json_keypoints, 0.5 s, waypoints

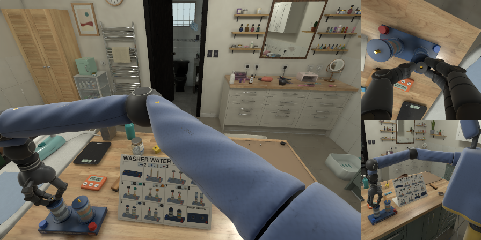R 682 384 160, 0 0 -100, 2 100 0, 18, tips 0 -22 176, 15 18 178, -15 18 178. Base. Camera 145 -22 780, 83 -22 -51, -25 -97 0
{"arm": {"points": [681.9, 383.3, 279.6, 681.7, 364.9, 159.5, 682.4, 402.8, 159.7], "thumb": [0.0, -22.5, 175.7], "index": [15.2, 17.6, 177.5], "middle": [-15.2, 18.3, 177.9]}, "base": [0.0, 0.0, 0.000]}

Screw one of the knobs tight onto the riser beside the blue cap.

{"arm": {"points": [681.8, 383.1, 279.0, 672.4, 376.4, 159.1, 690.4, 390.3, 159.0], "thumb": [0.0, 0.7, 165.5], "index": [15.2, -0.4, 170.2], "middle": [-15.2, -2.6, 169.0]}}
